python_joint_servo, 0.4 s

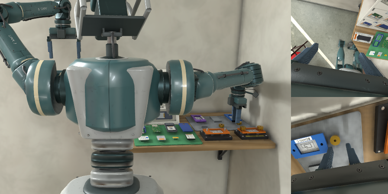R joints 101 67 -118 59 -77 78 -103, 472 -580 884, 0 0 -100, -100 -5 0, 35. L joints 153 40 -127 91 -46 99 -141, 409 240 1206, 0 0 -100, 0 -100 0, 110. Torso joints 360. Base. Camera -809 -69 1312, 97 -4 -23, -4 -100 1
right.servo_j([1.769, 1.163, -2.064, 1.022, -1.336, 1.353, -1.805])
right.gripper.move(0.035)
left.servo_j([2.675, 0.695, -2.224, 1.597, -0.795, 1.734, -2.453])
left.gripper.move(0.110)
torso.move(0.360)
base.move(0.000, 0.000, 0.000)

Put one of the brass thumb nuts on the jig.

right.servo_j([1.729, 1.157, -2.062, 1.006, -1.324, 1.318, -1.816])
